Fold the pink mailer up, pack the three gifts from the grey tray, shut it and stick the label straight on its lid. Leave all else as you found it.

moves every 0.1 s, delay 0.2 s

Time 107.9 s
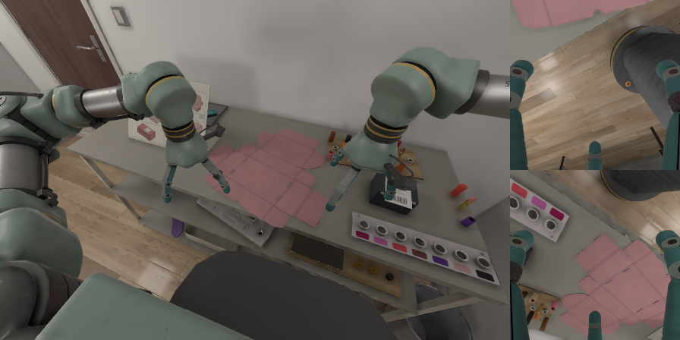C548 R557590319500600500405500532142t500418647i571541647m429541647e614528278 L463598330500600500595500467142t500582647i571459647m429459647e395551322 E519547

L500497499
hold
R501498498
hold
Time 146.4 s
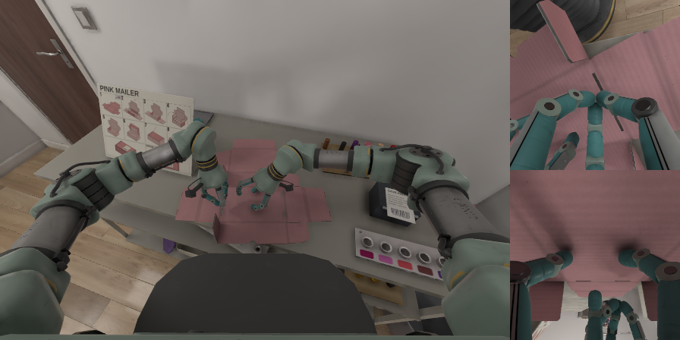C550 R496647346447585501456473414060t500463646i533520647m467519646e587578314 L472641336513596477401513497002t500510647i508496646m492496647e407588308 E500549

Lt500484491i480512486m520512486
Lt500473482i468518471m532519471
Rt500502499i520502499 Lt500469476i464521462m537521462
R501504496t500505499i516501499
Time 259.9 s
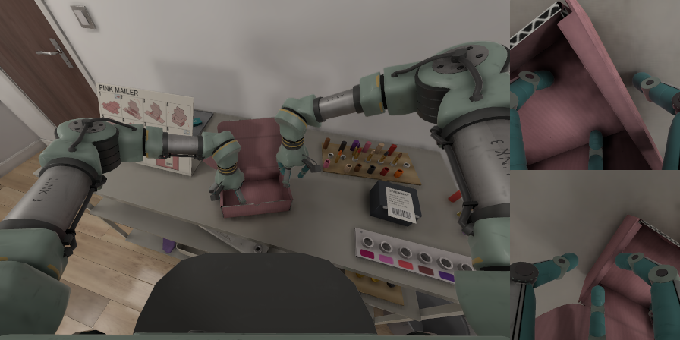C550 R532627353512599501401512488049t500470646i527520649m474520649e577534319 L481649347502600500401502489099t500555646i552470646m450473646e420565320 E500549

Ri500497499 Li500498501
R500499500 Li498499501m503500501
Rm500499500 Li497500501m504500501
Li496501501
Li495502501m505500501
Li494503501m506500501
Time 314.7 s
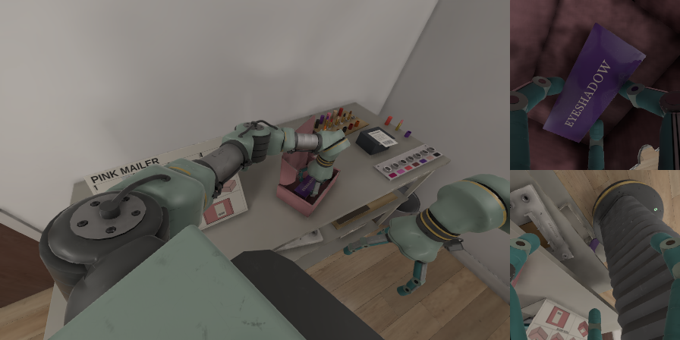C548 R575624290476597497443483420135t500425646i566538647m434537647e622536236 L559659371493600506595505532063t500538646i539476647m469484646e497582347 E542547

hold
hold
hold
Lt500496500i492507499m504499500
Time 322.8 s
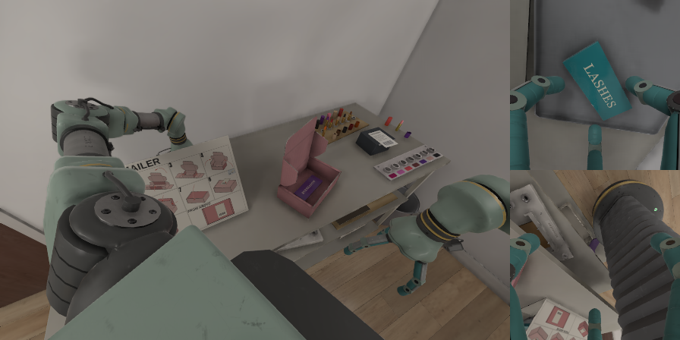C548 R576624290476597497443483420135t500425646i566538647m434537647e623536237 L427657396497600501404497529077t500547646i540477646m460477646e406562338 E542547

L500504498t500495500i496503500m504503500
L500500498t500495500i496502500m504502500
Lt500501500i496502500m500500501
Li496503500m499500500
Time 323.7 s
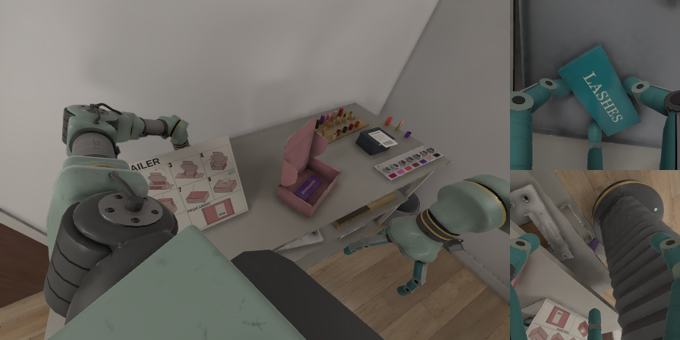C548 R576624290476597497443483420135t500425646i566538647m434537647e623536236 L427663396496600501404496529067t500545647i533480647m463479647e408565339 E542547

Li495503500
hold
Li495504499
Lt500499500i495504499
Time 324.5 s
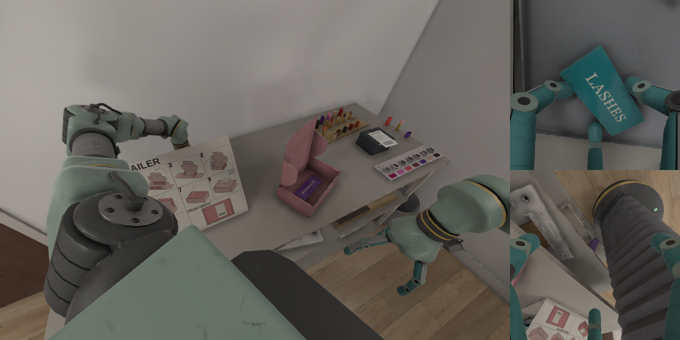C548 R576624290476597497443483420135t500425646i566538647m434537647e623536237 L427663396496600501404496529066t500546647i529482647m463479647e408565339 E542547

L500490499t500499500i495504499
L500480499t500499500i494505499
L500473498t500499500i494505499
L500476498t500499500i494505499
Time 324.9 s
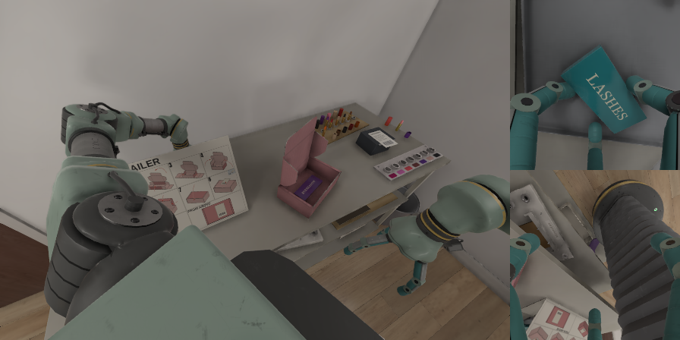C548 R576624290476597497443483420135t500425646i566538647m434537647e623536236 L427661396496600501404496529066t500548647i527482648m463479647e408565339 E542547

Lt500500499i494506499
Li494506499
Lt500500499i494506499
Lt500499500i494506499
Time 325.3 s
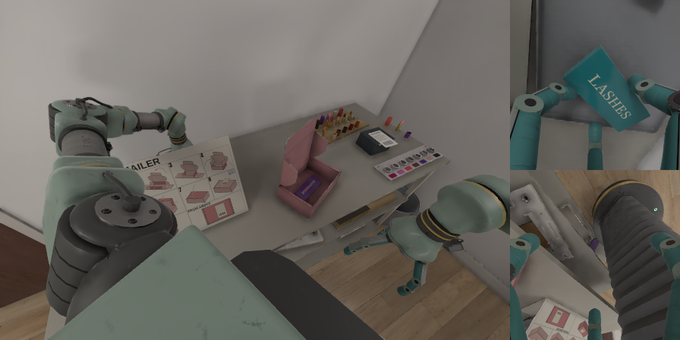C548 R576624290476597497443483420135t500425646i566538647m434537647e623536237 L427655396496600501404496529065t500551647i524484648m463479647e405561338 E542547

L501500499t500499500i493506498
L500509499t500499500
L500519498t500499500i493506498
L500522498t500499500i494506499
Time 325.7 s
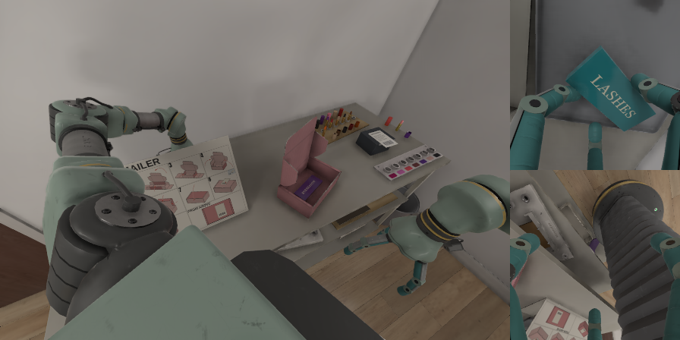C548 R576624290476597497443483420135t500425646i566538647m434537647e623536236 L428655396496600501404496529064t500554646i520486648m463479647e405561338 E542547

L500518498t500491500i512496500m496497500
Lt500490500i530487497
Lt500489500i532486495
L500499498t500493500i528487494m498499500
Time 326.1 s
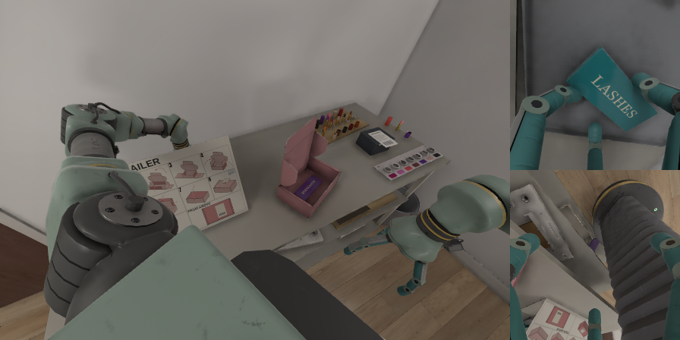C548 R576624290476597497443483420135t500425646i566538647m434537647e623536236 L428662396496600501404496529067t500552646i523484648m462478647e408565339 E542547

Lt500500501i507496499
Lt500503500i495502502
Li491504503
Li493503502
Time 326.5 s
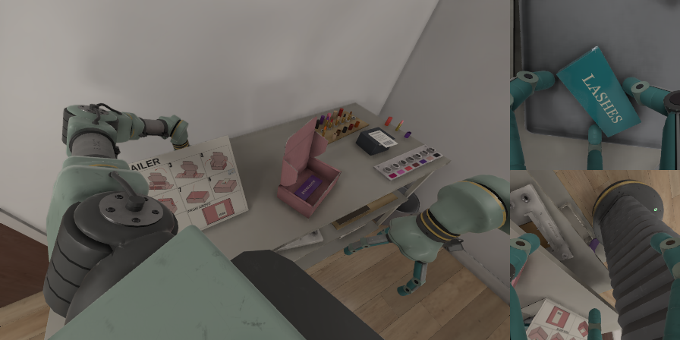C548 R576624290476597497443483420135t500425646i566538647m434537647e623536237 L427663396496600501404496529083t500545647i550472644m460477647e408565339 E542547

hold
hold
Lt500496500i496502500m503502500
Lt500489500i490506500m509505500
Lt500498500i497502500m504502500
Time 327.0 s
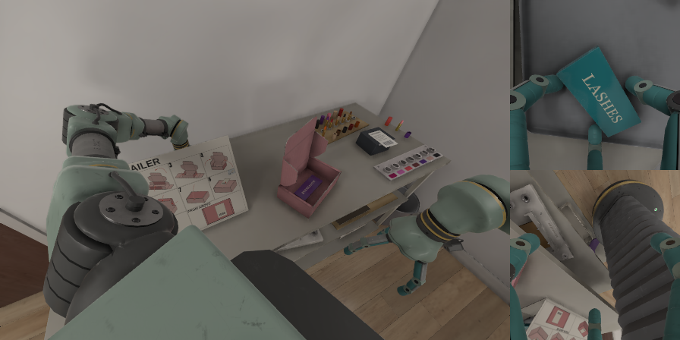C548 R576624290476597497443483420135t500425646i566538647m434537647e623536237 L427663396496600501404496529079t500547646i542476647m459477647e408565339 E542547

Lt500493499i490506498m510506498
Lt500488497i484509496m516510496
Lt500484496i481511494m519512494
Lt500484496i487509496
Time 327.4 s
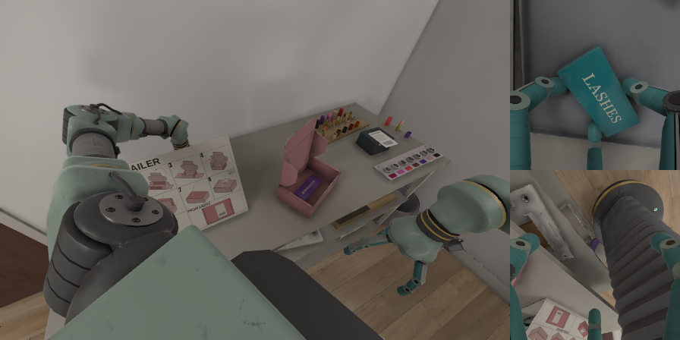C548 R576624290476597497443483420135t500425646i566538647m434537647e623536237 L427663396496600501404496529068t500543647i537479646m465479647e408565339 E542547

Lt500480495i490509497m516514494
Lt500479495m512514495
Lt500480495i493510497m511515495
Lt500482496i492511497m510516495
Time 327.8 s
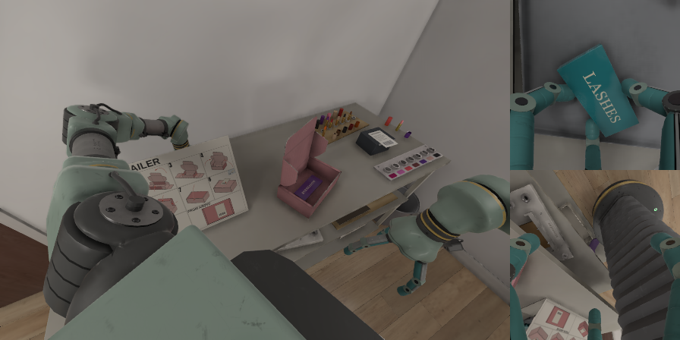C548 R576624290476597497443483420135t500425646i566538647m434537647e623536236 L428663396496600501404496529055t500541646i526482644m473480645e408565339 E542547

hold
Li493512497m510517495
hold
Li495512497m510516495
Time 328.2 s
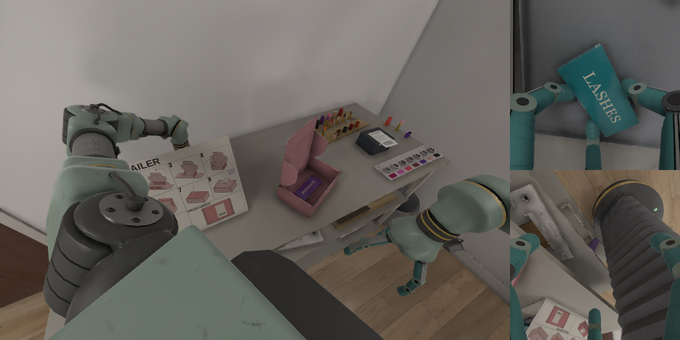C548 R576624290476597497443483420135t500425646i566538647m434537647e623536236 L427663396496600501404496529055t500541646i526482645m472481645e408565339 E542547

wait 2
L500494499t500480495i496511497m508516495
L500489499
L500479499
L500473498i497511498m507517496
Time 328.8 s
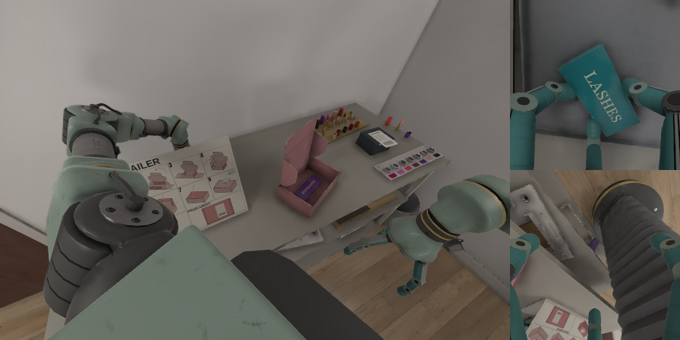C548 R576624290476597497443483420135t500425646i566538647m434537647e623536236 L427663396496600501404496529055t500542647i526483645m472482645e408565339 E542547

L500477498
hold
hold
L500498499i498512498
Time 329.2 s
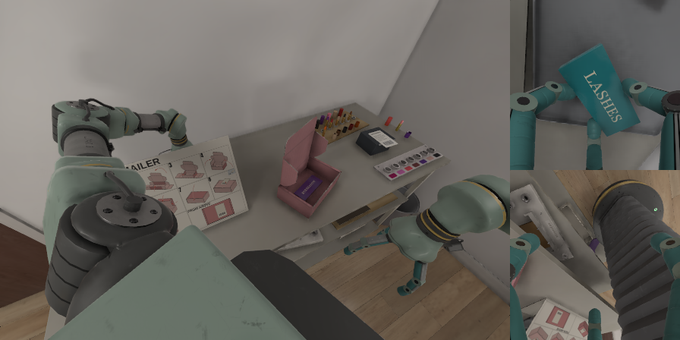C548 R576624290476597497443483420135t500425646i566538647m434537647e623536236 L427655396496600501404496528055t500542647i527483645m472482646e405561338 E542547

hold
L502495499500501500500t500481495i500512498m507515496
L508477503501502499500
L515456508501503499500
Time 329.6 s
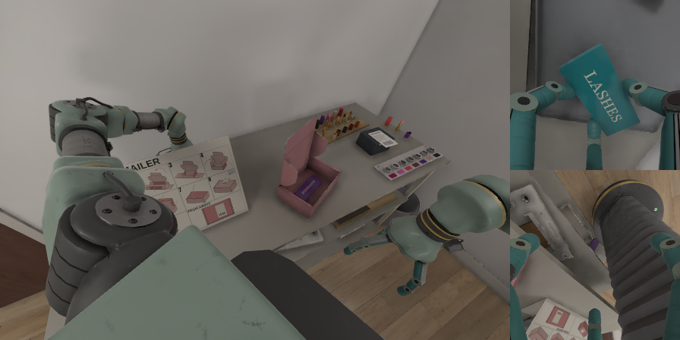C548 R576624290476597497443483420135t500425646i566538647m434537647e623536236 L427655396496600501404496529055t500542647i527484645m472482646e405561338 E542547

L522440511502503498500
L526437511502504498500t500479495i498511498m506516496
L531438510501504498500
L535440510500505499500
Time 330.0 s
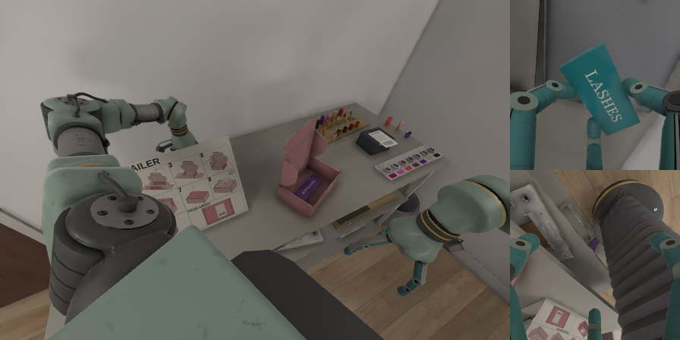C548 R576624290476597497443483420135t500425646i566538647m434537647e623536236 L432644398497600502405497531055t500543647i528485645m473483646e404558337 E542547

L539442509500506500500
L541444508500506500500
L542445507500506500500
L543445506500506500500
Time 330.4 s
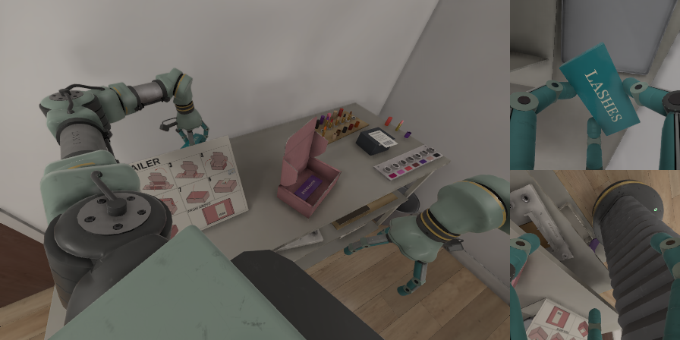C548 R576624290476597497443483420135t500425646i566538647m434537647e623536237 L443623402499600503407498537055t500543647i528485645m473483646e407557340 E542547

L545447505500506501500
L548449502500506501500
Re499502502 L552455498500506500500e540483521
L556460494500506500500
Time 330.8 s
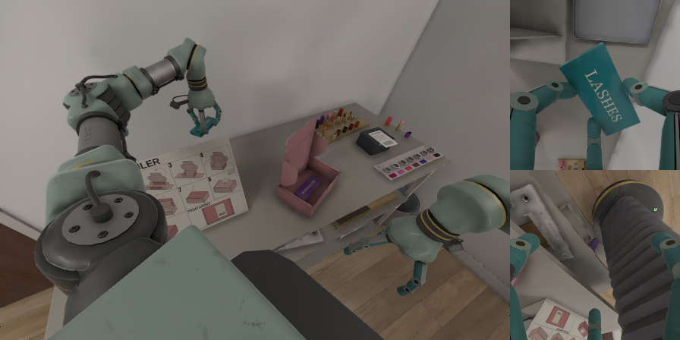C548 R576624290476597497443483420135t500425646i566538647m434537647e623536236 L457605405499600504410498543055t500543647i528485645m473483646e416555346 E542547

L559468488500506500500
L562474484500506500500
L563480480500507500500e542486514
L564484478500507500500
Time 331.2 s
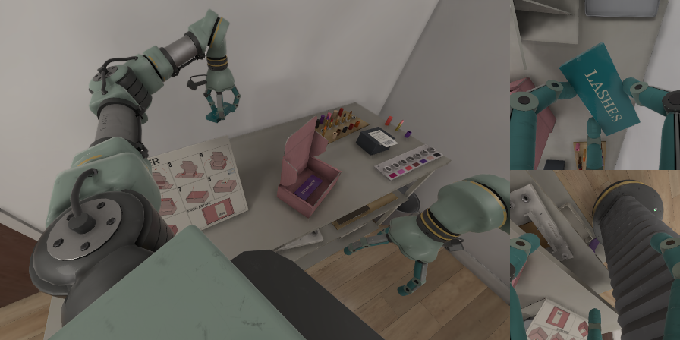C548 R576624290476597497443483420135t500425646i566538647m434537647e623536236 L476591404499600504413497550055t500543647i528485645m473483646e429549352 E542547

L564487477500506500500
L564488476500506500500
L565489476500506500500e550488507
L564490475500506500500
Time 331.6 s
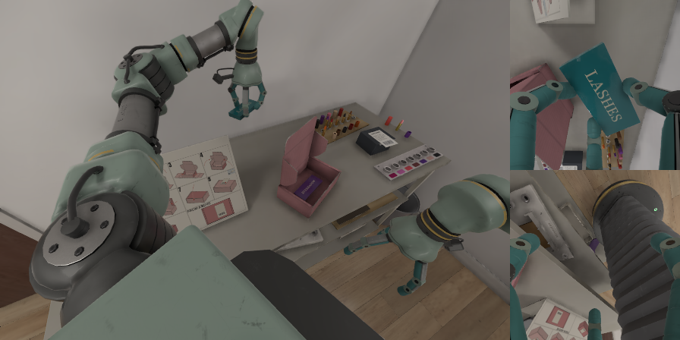C548 R576624290476597497443483420135t500425646i566538647m434537647e622536236 L497585397499600504417497556055t500543647i528485645m473483646e442545356 E542547

L564493475500505501500
L564494474500504501500
L564496473500503502500
L564497472501503501500
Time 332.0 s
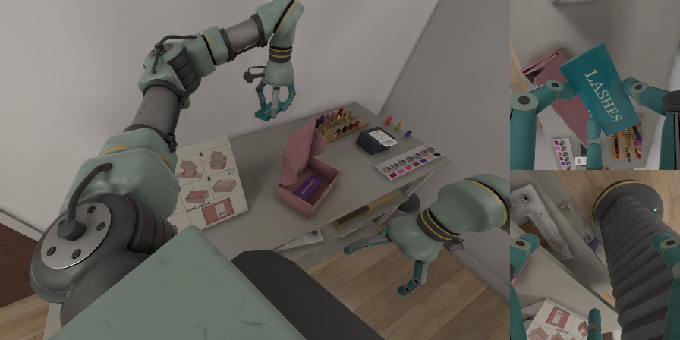C548 R575624290476597497443483420135t500425646i566538647m434537647e622536236 L517582391499600504421497561055t500543647i528485645m473483646e458541358 E542547

L563498471501504502500
L563499472501504501500
L561505472501504502500
L557513474501503501500
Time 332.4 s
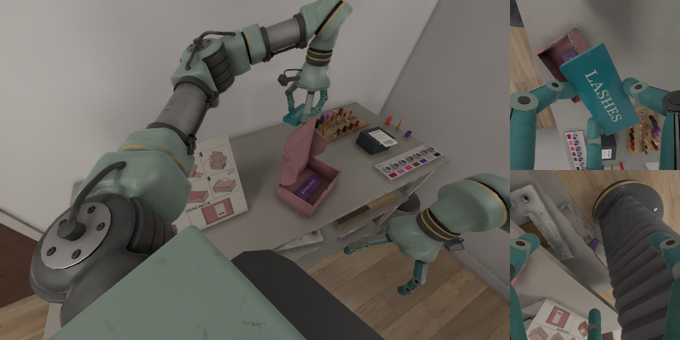C548 R575624290476597497443483420135t500425646i566538647m434537647e622536236 L541581381496600504424495565055t500543647i528485645m473483646e478539357 E542547

L543532480501502501500
L526549488
L510562495
L501567499
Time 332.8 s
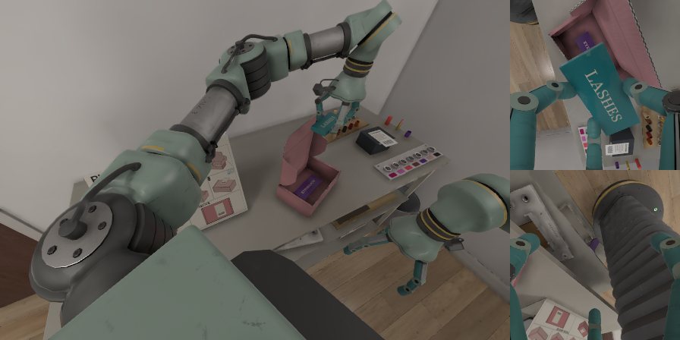C548 R575624290476597497443483420135t500425646i566538647m434537647e622536237 L561586372494600505427492568055t500543647i528485645m473483646e497540352 E542547

L498567500
L497567501
L496567501
L495567502
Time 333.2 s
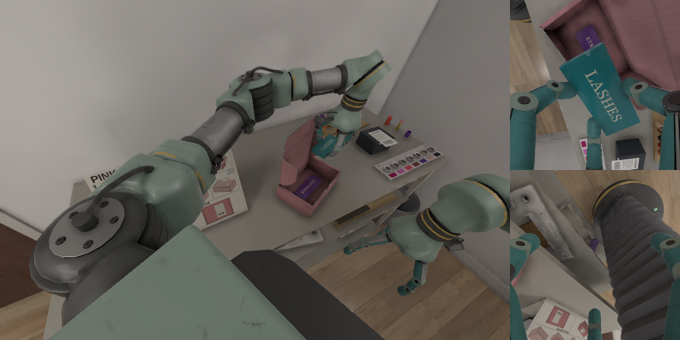C548 R575624290476597497443483420135t500425646i566538647m434537647e622535236 L564608371494600505427492568055t500543647i528485645m473483646e498555352 E542547

L494567502
L494567503
L494567503
L495564502
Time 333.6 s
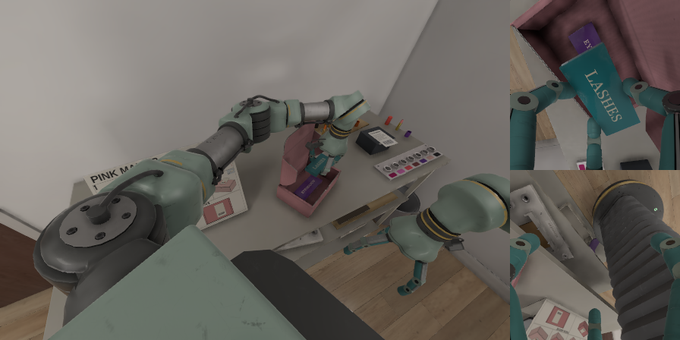C548 R575624290476597497443483420135t500425646i566538647m434537647e622535237 L563629372494600505427492568055t500543647i528485645m473483646e497570350 E542547

L496549501
L498532500
L499515499
L499507498
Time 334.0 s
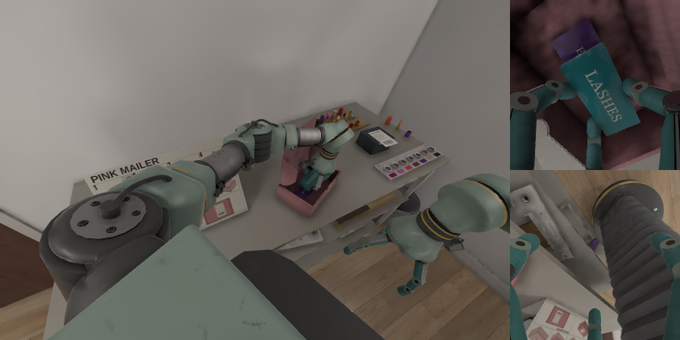C548 R575624290476597497443483420135t500425646i566538647m434537647e622535236 L561654374494600505427492568055t500543647i528485645m473483646e499582346 E542547

hold
hold
hold
hold
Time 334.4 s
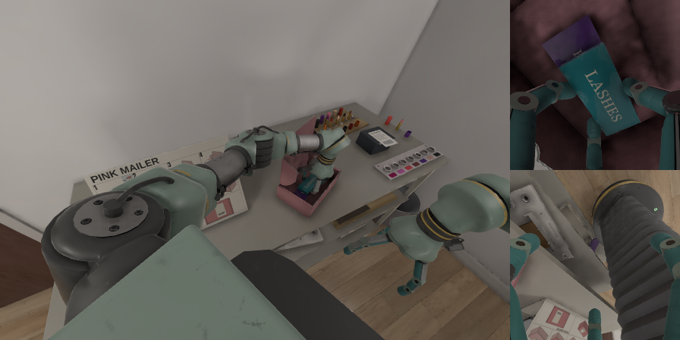C548 R575624290476597497443483420135t500425646i566538647m434537647e622536237 L561659374495600505427492568055t500543647i528485645m473483646e500585345 E542547

hold
L498499499
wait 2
Lt500489498i499504499m504506498
Lt500501500i500501500m501500500
Lt500502500i501499500m499499500
Lt500503500i503499500m497499500
Lt500503500i504499500m496499500
Lt500506500i512494501m488495501
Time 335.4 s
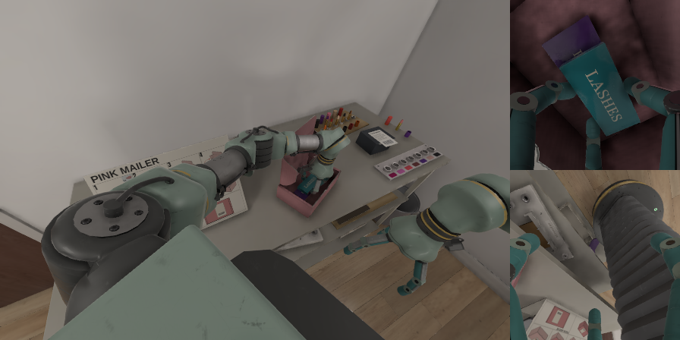C548 R575624290476597497443483420135t500425646i566538647m434537647e622536237 L561659374495600505427492568057t500545647i528484645m473481646e499585345 E542547

Li511494501m486494501
Lt500502500i509494501m485494501
Lt500497500i506496501
L499498498t500496500i502499500m499500500
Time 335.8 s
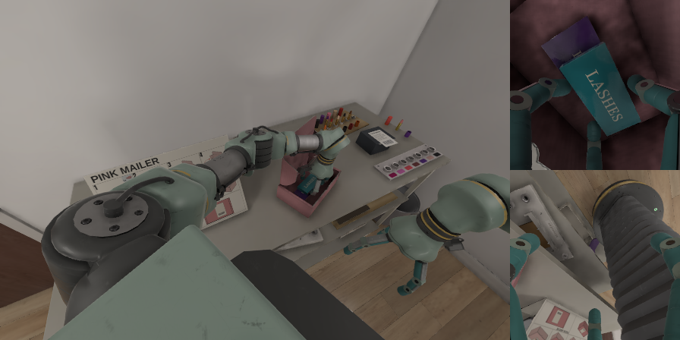C548 R575624290476597497443483420135t500425646i566538647m434537647e622536237 L561659374495600505427492568074t500551647i536480646m464478646e499585345 E542547

Lm503501500
hold
Lm502501500
hold
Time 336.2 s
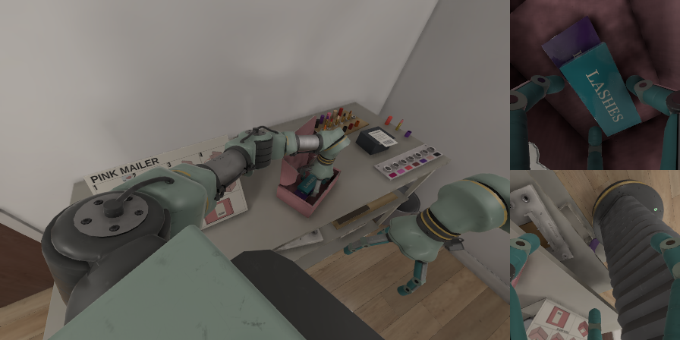C548 R575624290476597497443483420135t500425646i566538647m434537647e622536236 L561659374495600505427492568081t500548647i541477647m457475647e499585345 E542547

L500486499
L500465498
L501443498
L502432496
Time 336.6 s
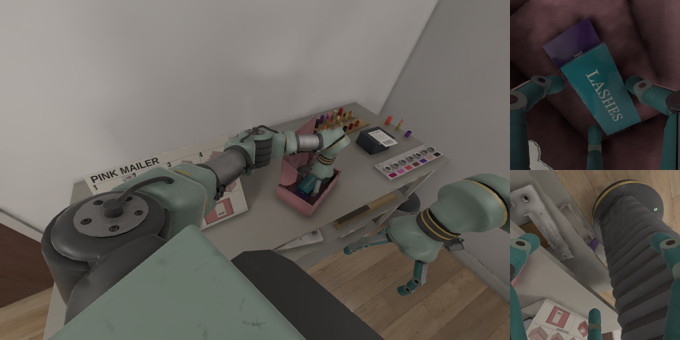C548 R575624290476597497443483420135t500425646i566538647m434537647e622535236 L561657374494600505427492568079t500548647i541477647m459476647e499585345 E542547

L503430495
L504431494
L504431494t500491500i493504500m507504500
L504431494499499500500t500488500i489506500m510506500
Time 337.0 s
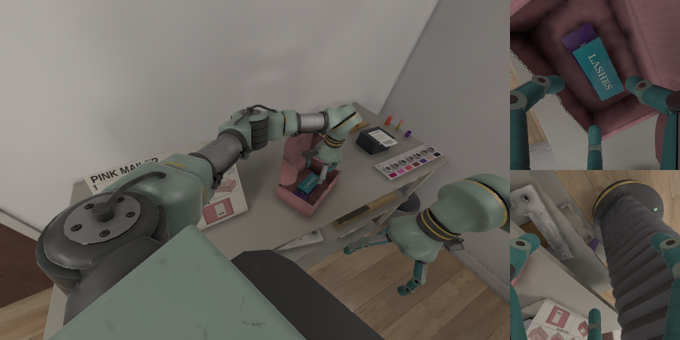C548 R575624290476597497443483420135t500425646i566538647m434537647e622535236 L562635373495600506427492568079t500548647i541477647m459476647e497573350 E542547

L503431495499497499500t500488500m510506500
L501431497499495499500t500496499i496502499m505503499
L500430498499494498500t500485495i482510494m518511494
L498430499499493498500t500497499i497502499m504502499
